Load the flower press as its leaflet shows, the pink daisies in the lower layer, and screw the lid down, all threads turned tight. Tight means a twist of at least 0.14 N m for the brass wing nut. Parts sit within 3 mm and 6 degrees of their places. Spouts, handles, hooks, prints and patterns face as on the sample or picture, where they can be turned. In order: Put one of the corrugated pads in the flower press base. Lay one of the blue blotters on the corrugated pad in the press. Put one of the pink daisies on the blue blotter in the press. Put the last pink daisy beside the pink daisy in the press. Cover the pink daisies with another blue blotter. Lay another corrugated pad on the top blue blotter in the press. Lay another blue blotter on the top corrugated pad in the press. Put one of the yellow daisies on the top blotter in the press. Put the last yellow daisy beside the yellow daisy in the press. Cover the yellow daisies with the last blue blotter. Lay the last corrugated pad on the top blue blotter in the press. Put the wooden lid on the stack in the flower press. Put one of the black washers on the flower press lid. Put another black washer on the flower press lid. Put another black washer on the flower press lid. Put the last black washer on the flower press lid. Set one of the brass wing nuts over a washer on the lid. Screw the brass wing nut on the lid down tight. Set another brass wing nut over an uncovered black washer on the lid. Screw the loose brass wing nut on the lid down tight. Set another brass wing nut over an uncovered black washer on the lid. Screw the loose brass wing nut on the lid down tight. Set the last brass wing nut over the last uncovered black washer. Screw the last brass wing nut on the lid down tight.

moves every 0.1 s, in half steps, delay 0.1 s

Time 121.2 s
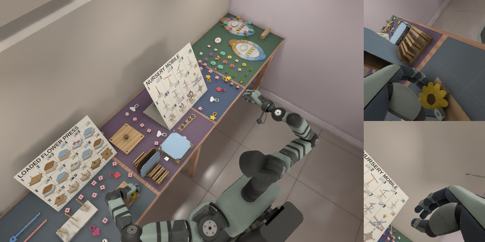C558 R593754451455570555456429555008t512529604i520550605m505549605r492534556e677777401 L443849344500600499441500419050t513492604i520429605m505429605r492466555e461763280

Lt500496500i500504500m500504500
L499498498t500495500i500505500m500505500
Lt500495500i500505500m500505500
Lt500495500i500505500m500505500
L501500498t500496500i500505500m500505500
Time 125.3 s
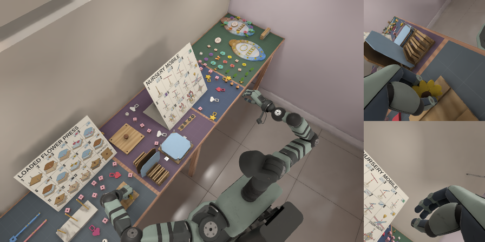C558 R593754451455570555456429555008t512529604i520550605m505549605r492534556e677777401 L439842339501600499441500419000t513470604i520457605m505457605r492466551e462760277

L504478501500498500500
L507454504500494500500
L514424513500488500500
L523408522500482500500
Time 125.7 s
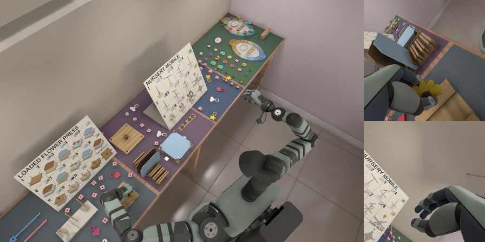C558 R593754451455570555456429555008t512529604i520550605m505549605r492534556e677777401 L440837340501600499442500418000t513470604i520457605m505457605r492465550e462758275

L532406532500478500500
L536416538500478500500
L542428546500478500500
L549440555500478500500
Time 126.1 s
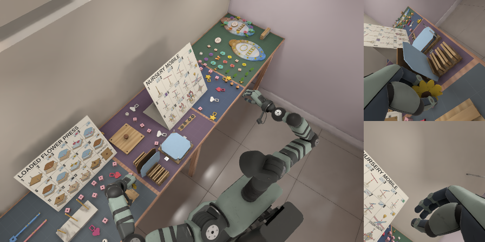C558 R593754451455570555457429555008t512529604i520550605m505549605r492534556e677777401 L447817348501600499457500410000t513470604i520457605m505457605r492465550e465753270

L558452562500478500500
L564464569502478499500e496488530
L570474576502478499500
L573484581499478498500
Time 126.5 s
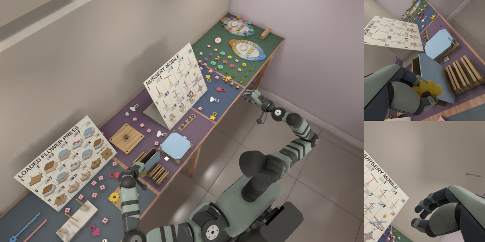C558 R593754451455570555456429555008t512529604i520550605m505549605r492534556e677777401 L459807362500600500472500404000t513470604i520457605m505457605r492465550e465750273

L574488583500478500500
L576490582502478499500
L575494580502478499500t500493498m500503499
L573502579502478499500
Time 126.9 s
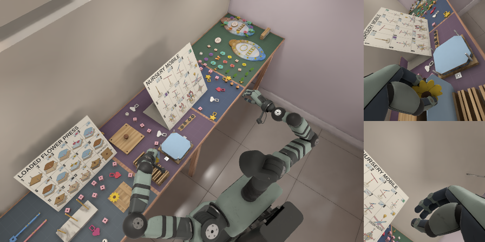C558 R593754451455570555456429555008t512529604i520550605m505549605r492534556e677777401 L474805381501600500488500401000t513470604i520457605m505457605r492465550e465743287

L568512576500478500500e516484597
L567522574500476500500e521494602
L562534571502476499500
L561544568502478499500
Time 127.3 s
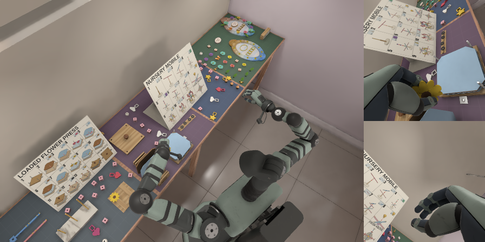C558 R593755451455570555456429555008t512529604i520550605m505549605r492534556e677777401 L489808397500600499505499400000t512470604i520457605m505457606r492465550e469739308

L558556564502478499500
L557566561500478500500
L555572559500478500500
L552572556500480500500
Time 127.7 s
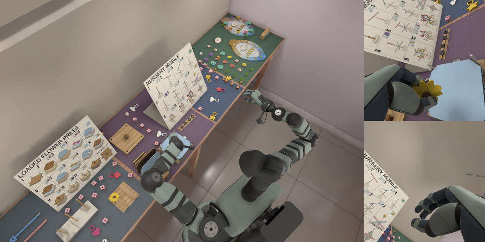C558 R593754451455570555457429555008t512529604i520550605m505549605r492534556e677777401 L502821412501600499521499402000t512470604i520457605m505457606r492465550e477742329

L540558545502484499500
L527536528502488499500e529534544
L513516511
L502504501
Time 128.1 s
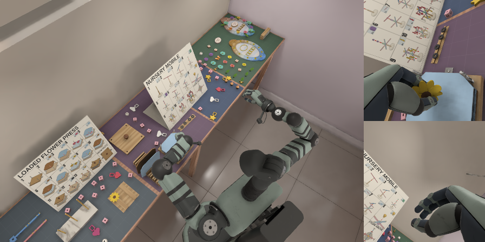C558 R593755451455570555457429555008t512529604i520550605m505549605r492534556e677777401 L510832420501600499532499405000t512470604i520457605m505457606r492465550e487750344

hold
hold
L499506498
L499512496501500502500
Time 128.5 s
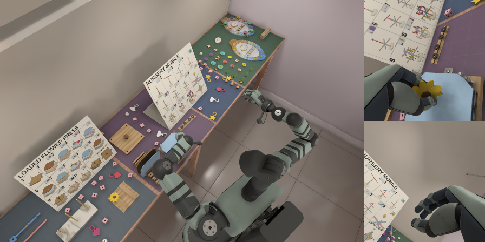C558 R593754451455570555456429555008t512529604i520550605m505549605r492534556e677777401 L510833421501600500532499405000t512470604i520457605m505457606r492465550e487750345

L499518496
L499516496
L497512497
L499508496
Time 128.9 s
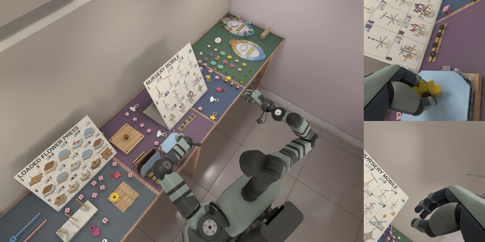C558 R593754451455570555457429555008t512529604i520550605m505549605r492534556e677777401 L509836420500600500532500405000t512470604i520457605m505457606r492465550e487752346

hold
hold
L499498498
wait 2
Lt499493498i500503499m500504497
L500500500t500497500i500501500m500502499
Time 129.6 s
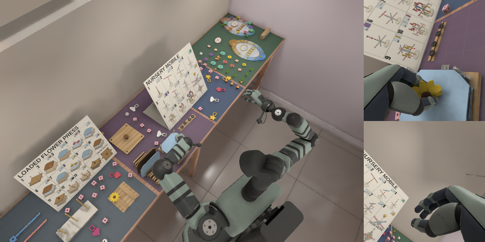C558 R593754451455570555457429555008t512529604i520550605m505549605r492534556e677777401 L509837420500600500532500405000t512470604i520457605m505457606r492465550e487753346

L499500502t501500500i499500500m500500501
L497500505t501500500i499499500m500499501
L496500509t500501500m500499500
L495502512i500499499m500499499
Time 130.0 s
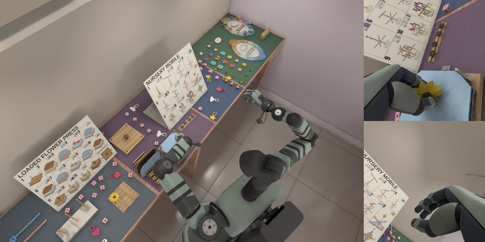C558 R593754451455570555457429555008t512529604i520550605m505549605r492534556e677777401 L509837422500600500532500405003t513471605i519456606m505456606r492465550e487753346

L494502514t500501500i500498500m500498500
L495500512t500504499i500494500m500495500
L498500507t500508499i500489500m500489499r500501503
L499502504t500510500i500488500m500487499r500501504
